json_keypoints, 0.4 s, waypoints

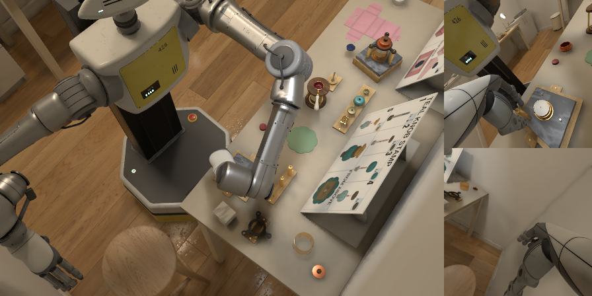R 385 -554 242, 0 0 -100, 100 0 0, 104, tips 9 -10 133, 25 112 135, 7 113 135, -11 113 131. L 465 -55 72, 1 0 -100, 93 -37 0, 23, tips 15 -31 134, 26 -70 135, 7 -70 135, -11 -44 71. Base. Camera 888 -371 1301, -36 26 -89, 71 70 -8
{"right": {"points": [385.1, -554.3, 362.5, 323.0, -554.1, 242.6, 446.7, -554.0, 242.4], "thumb": [8.8, -10.0, 133.1], "index": [24.9, 112.2, 134.9], "middle": [6.5, 112.7, 135.3], "ring": [-11.4, 113.1, 131.4]}, "left": {"points": [464.3, -55.6, 192.1, 484.9, -63.0, 72.2, 444.9, -47.0, 72.0], "thumb": [15.3, -30.9, 134.1], "index": [25.7, -69.9, 135.4], "middle": [6.7, -70.3, 135.0], "ring": [-10.7, -43.9, 71.2]}, "base": [0.0, 0.0, 0.000]}

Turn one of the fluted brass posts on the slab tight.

{"right": {"points": [384.6, -554.4, 362.5, 322.6, -554.4, 242.6, 446.3, -554.3, 242.4]}, "left": {"points": [464.3, -54.0, 191.9, 479.4, -45.7, 72.0, 451.3, -62.3, 71.8], "thumb": [16.5, -36.2, 134.1], "index": [25.8, -62.9, 135.5], "middle": [6.7, -65.0, 135.0], "ring": [-10.8, -44.1, 70.5]}}
